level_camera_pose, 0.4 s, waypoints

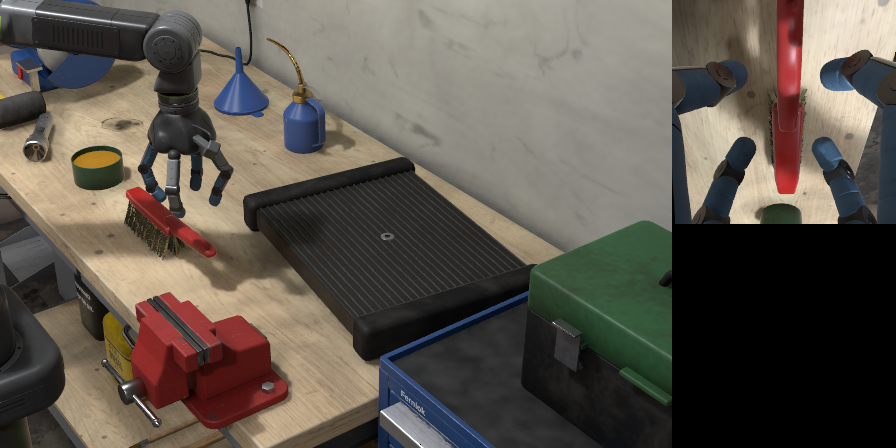R -238 834 1509, 0 100 0, -98 0 17, 67, tips 0 -42 147, 42 0 147, 0 42 147, -42 0 147. Camera 968, -1 51 86, 100 1 0
R440709627500600500402500517067t500500500i500500500m500500500r500500500

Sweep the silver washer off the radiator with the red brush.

R439726628500600500402500517068i501500500m500501500r499500500
